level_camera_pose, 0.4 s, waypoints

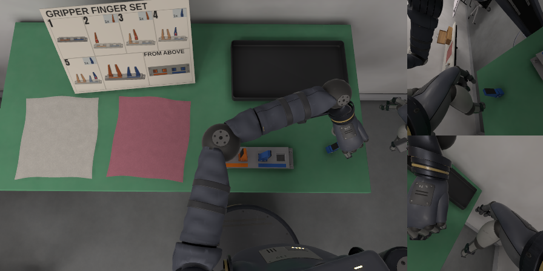R 514 840 240, 0 100 0, -5 0 100, 96, tips 15 -12 123, 21 106 124, 4 106 125, -13 107 122, -28 104 102. L 419 923 214, 35 93 11, -32 0 95, 36, tips 15 -12 124, 15 -81 125, 6 -44 74, -10 -40 66, -22 -39 60. Base. Camera 1040, 0 97 25, 100 0 0
R629710310500600500495500600096t500500500i500500500m500500500r500500500l500500500 L605731304535593511468500595036t500500500i500500500m500500500r500500500l500500500 B500500500

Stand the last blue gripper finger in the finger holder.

L605738303535593513467500595025t500493500i500508500r500500499
